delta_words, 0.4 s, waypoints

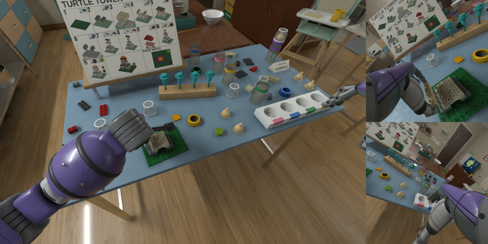R 370 292 228, 0 100 0, -8 0 100, 96, tips 15 -12 123, 21 106 124, 4 106 125, -13 107 122. L -130 468 297, 1 100 1, 40 1 -92, 39, tips 15 -10 124, 15 -83 126, 6 -44 63, -10 -42 56. Base. Head 0 52. Camera 1314, 0 79 61, 100 0 0

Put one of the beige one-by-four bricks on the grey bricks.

R away 1 tipaway 0t500500500i500500500m500500500r500500500 L right 1 down 14 near 1 ccw 2 tipleft 1 close 15t501479498i501520498m500500501r500500500 B500500500 E499499
